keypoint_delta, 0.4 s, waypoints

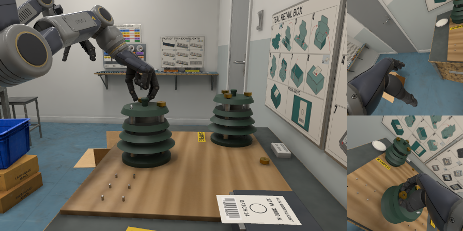R -95 135 759, -1 100 0, 100 1 0, 22, tips 16 29 124, 25 65 126, 6 66 125, -10 43 56, -22 42 51. L -383 32 1082, 0 100 0, -79 0 -62, 96, tips 15 12 123, 21 -106 124, 4 -106 125, -13 -107 122, -28 -104 102. Base. Camera 321, 0 25 97, 100 0 0

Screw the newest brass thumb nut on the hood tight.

R499496500509500470495499532t499498500i500502500m500502500r500499500l500500500 L500500499499500501499499501 B500500500
